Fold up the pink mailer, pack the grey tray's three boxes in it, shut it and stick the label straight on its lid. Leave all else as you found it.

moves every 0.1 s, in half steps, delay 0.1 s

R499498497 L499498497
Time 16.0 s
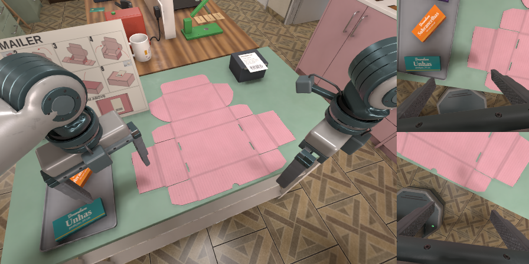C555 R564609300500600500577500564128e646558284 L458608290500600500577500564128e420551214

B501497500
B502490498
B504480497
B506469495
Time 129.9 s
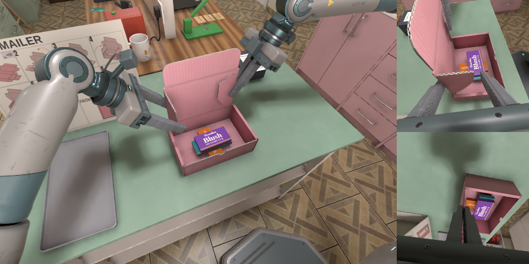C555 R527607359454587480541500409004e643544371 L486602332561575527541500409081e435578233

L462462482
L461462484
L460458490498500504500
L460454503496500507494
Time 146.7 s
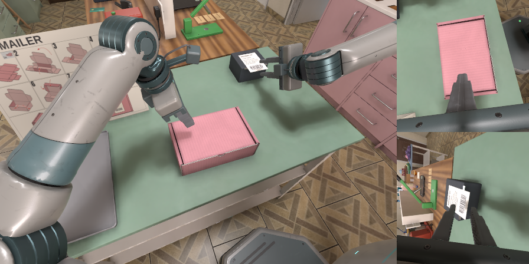C555 R562615403475557578517582445034e660552362 L497607330531594514532503405000e444575248

R497508514
R493520530
R491528543
R490530544500498500500
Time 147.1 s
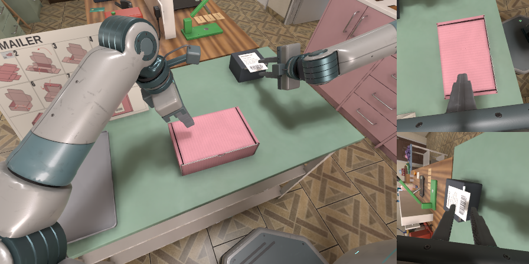C555 R561618407475558578517582445034e659554364 L497607330531594514532503405000e444575248

R493520530
R496510516
hold
hold
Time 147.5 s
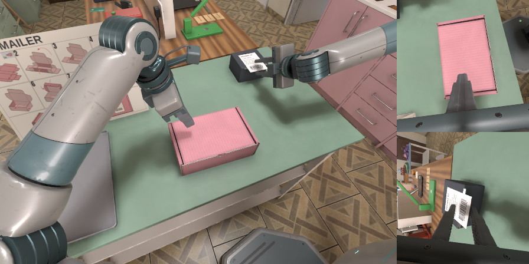C555 R560620411475558578518582445034e659556365 L497607330531594514532503405000e444575248

hold
R501498498502500501466
hold
hold
hold
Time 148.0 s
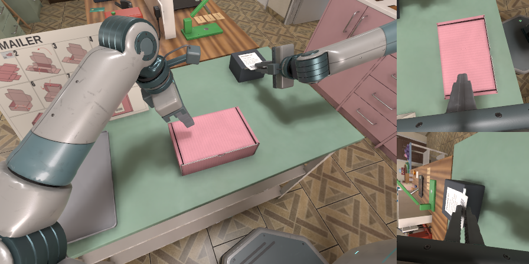C555 R560618411474556579517583447000e659556365 L497607329531594514532503405000e444575248

R501502494 L500500500
R501480494e498480492
R500450496
R499418497
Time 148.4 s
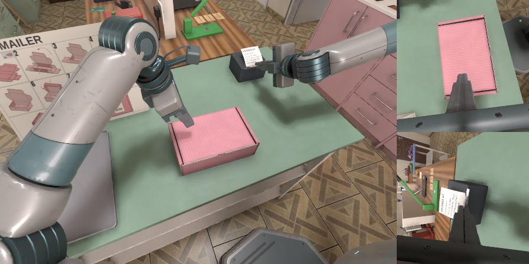C555 R560618411474556579517583447000e659554364 L497607330531594514532503405000e444575248

R497398496
R494394490e501450473
R482412465
R466440429
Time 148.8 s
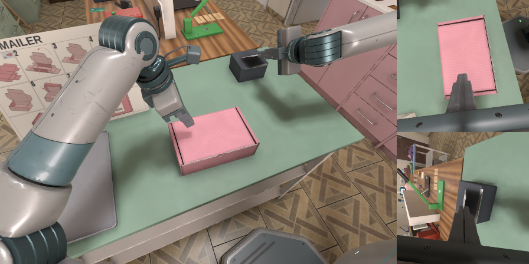C555 R560602410474557578518582446000e660546360 L497607330531594514532503405000e444575248

R450470395
R440490376e410450485
R437500368e399448482
R436504366e390448477
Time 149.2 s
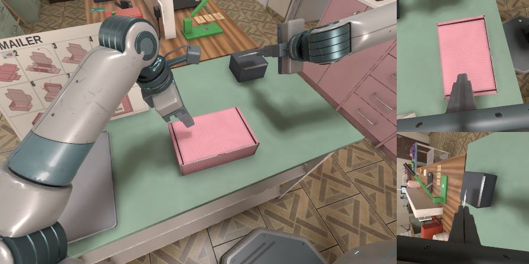C555 R550597392474557578517582446000e649538357 L497607330531594514532503405000e444575248

R436504366e384452474
R436504366e380456469
R437504368498498499500e378458461
R438506366e374462455
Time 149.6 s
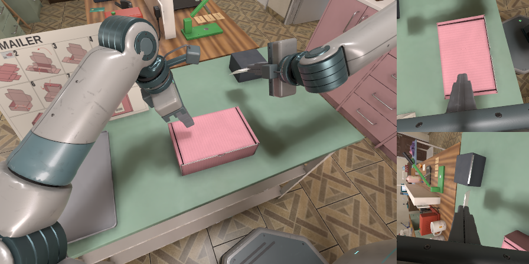C555 R541598373474557578517582446000e630530352 L497607330531594514532503405000e444575249

R437504368e374464448
R438504366e371470440
R437504368e372474433
R438506366e373480427
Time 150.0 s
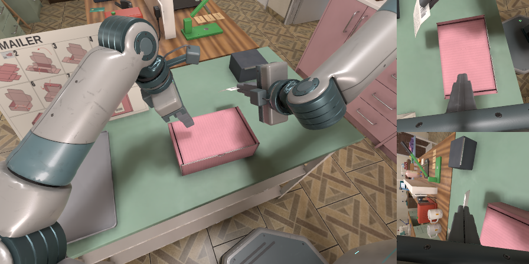C555 R530599350474557578518582446000e609524342 L497607330531594514532503405000e444575248

R442506376e385484427
R450506391
R463502421
R480500453
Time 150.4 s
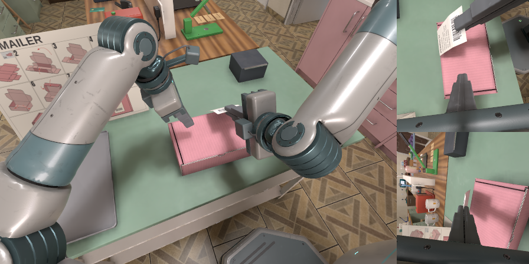C555 R521600333474557578518582446000e593522331 L497607329531594514532503405000e444575249

hold
hold
hold
hold
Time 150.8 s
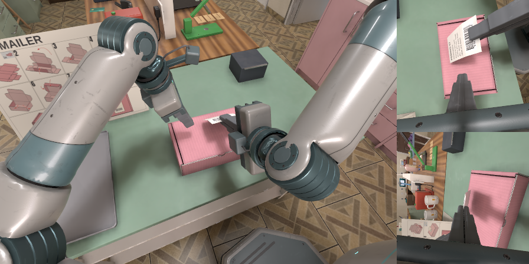C555 R520600329474557578518582446000e590521329 L497607330531594514532503405000e444575249

hold
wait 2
R504498502 L504498502
hold
hold
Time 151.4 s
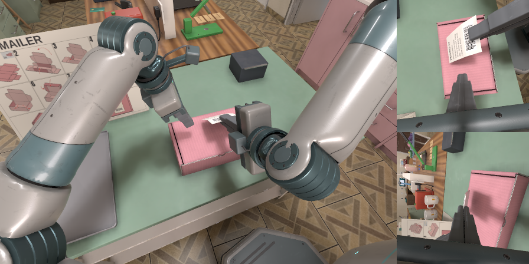C555 R520600329474557578518582446000e591521329 L497607330531594514532503405000e444575249

L503498499
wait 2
R504520500
R505540498 L506498501
R506558494 L520504504
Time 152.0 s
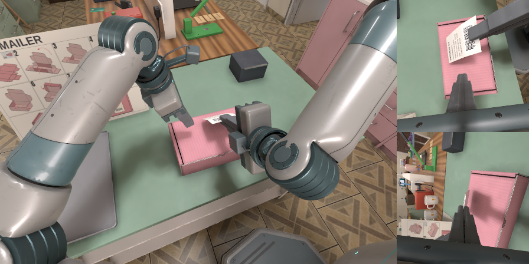C555 R520602329474557578518582446000e589523330 L497607330531594514532503405000e444575249

R506560489 L539510512
R508556486 L566520520e519502536
R509550484 L589526528500502500500e528502549
R508544486 L601534532
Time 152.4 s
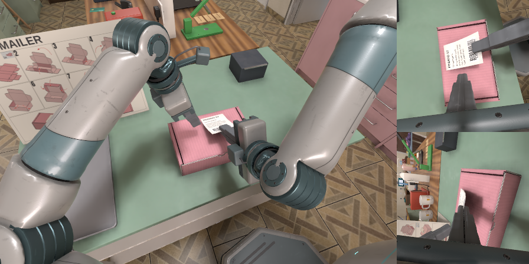C555 R520612327474557578518582446000e583527330 L505610332531594513532503405000e446575253

R507538488 L597538532
R507528492 L575546525
R503514495 L552548517
L529544509
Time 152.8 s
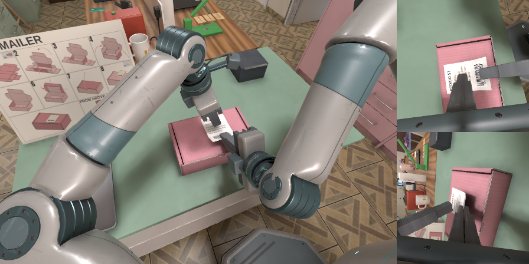C555 R521617326474557578518582446000e579530330 L518617337531594513531503405000e451577261

L516534504
R503494495 L507522499
R506490489500500500510e500492491 L504514500
R510478473
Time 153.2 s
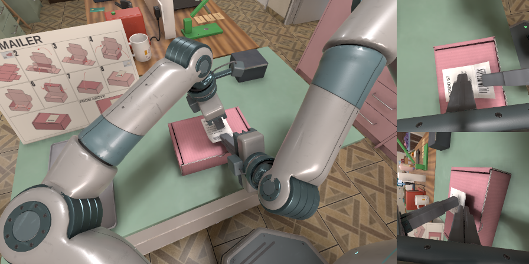C555 R521617326474558578518582445009e579530330 L520620337532594513531503405000e451579262

R515466456502500501505
R521454436
R524448431
R527440428
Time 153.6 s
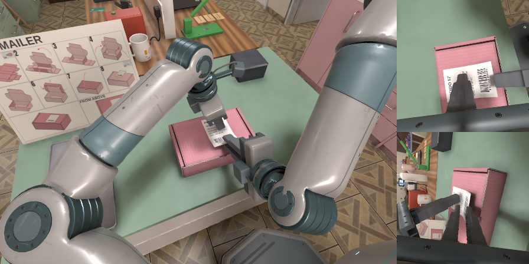C555 R524611317474557578518582446014e579525323 L520620337532594513531503405000e451579262

R527428424500500500505e522446442 L501508503
R528416422e542422418 L502498501
R527412424500500500506e550420416 L503488499502500501510
R524422435e544434431 L503482495502500501507
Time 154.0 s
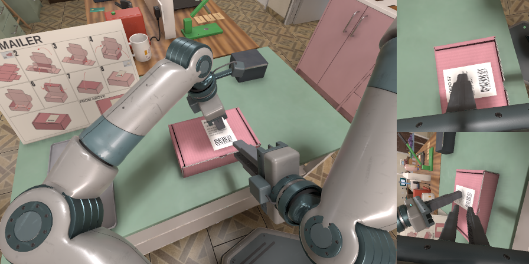C555 R528597304473557578518582446025e584514312 L520620337532594513531503405000e451579262

R521438448498502499505 L506478489502500501528
R513462468 L506482485
L506492485500500500540
R505494496500500500500 L505504487500500500540
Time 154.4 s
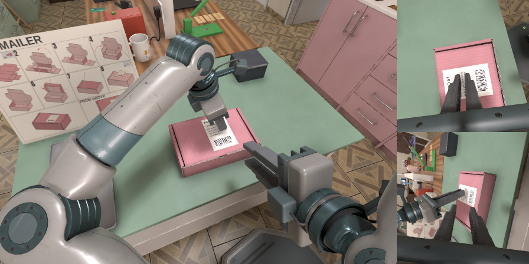C555 R530591299474557578518582445030e588509306 L521617335532594514531503405040e451578261

L506516489500500500537
L506524494
L504526497
R503498499 L503520499
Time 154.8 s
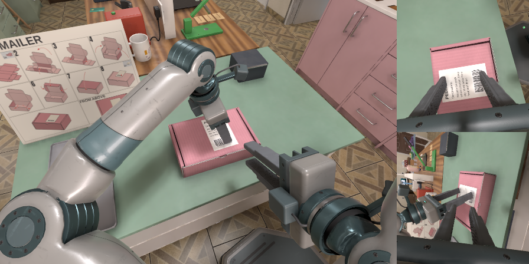C555 R530591298474557578518582446030e588508306 L521620334532594514531503405077e450580261

L503508499
L503492499e501490498
L501470498
L493440492
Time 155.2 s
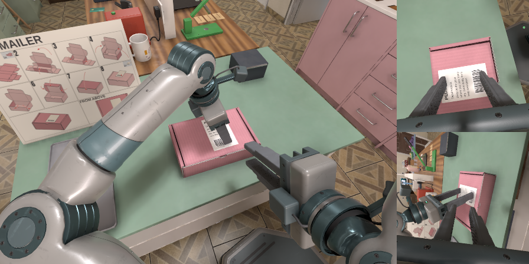C555 R530591299474557578518582446030e588508306 L521620334532594513531503405077e450579260

L482414483
L460406469
L439408458
L423416449
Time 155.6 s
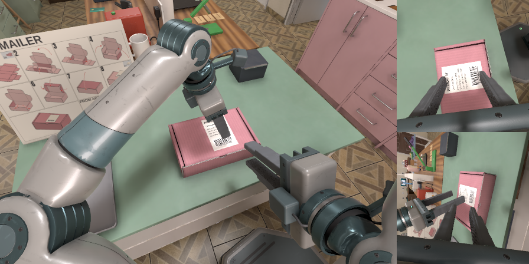C555 R530591298474557578518582446030e589508306 L516606330532594514531504405077e449572256

L421422448e474470438
L432434454e478476445
L447448464e484480457
L468468478
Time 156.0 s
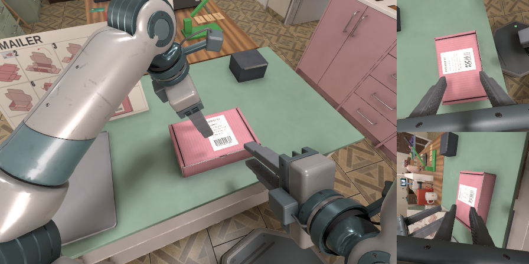C555 R530591298474557578518582446030e589509306 L504595323532594514531504405077e445568247

L485484490
hold
hold
hold
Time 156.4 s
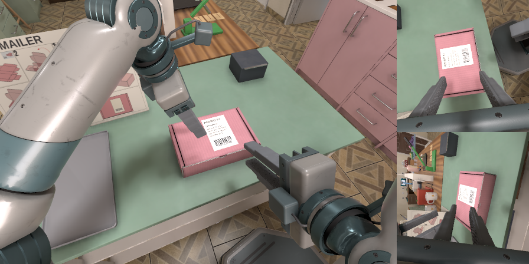C555 R530591299474557578518582446030e589508306 L502593322532594514531503405077e445567246

hold
hold
hold
hold
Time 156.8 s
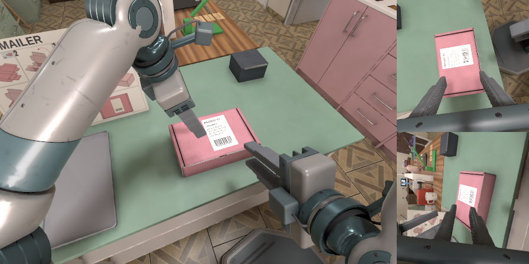C555 R530591298474557578518582446030e589508306 L502593322532594514531503405077e445567246

hold
hold
hold
hold
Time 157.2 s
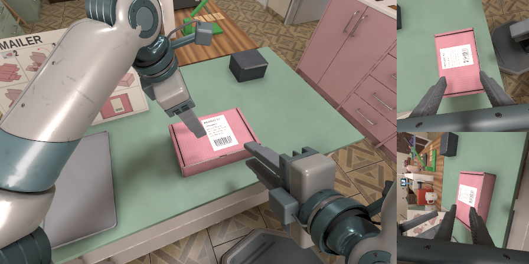C555 R530591298474557578518582446030e589508306 L502593322532594514531503405077e445567246

done
